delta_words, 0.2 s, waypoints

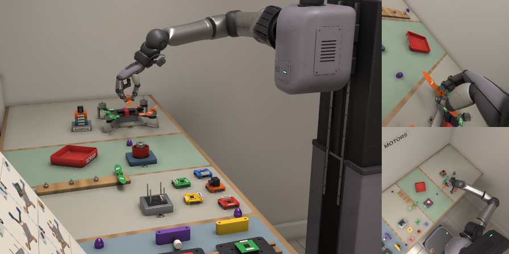R -198 400 1534, 0 100 0, -97 0 -23, 8, tips 13 28 104, 20 49 105, 5 48 105, -8 36 48. Base. Camera 523, 0 31 95, 100 1 0

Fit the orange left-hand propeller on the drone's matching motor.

R right 9 down 2 away 84 tipaway 0 close 8t501508498i499495499m500498499r500499501 B500500500
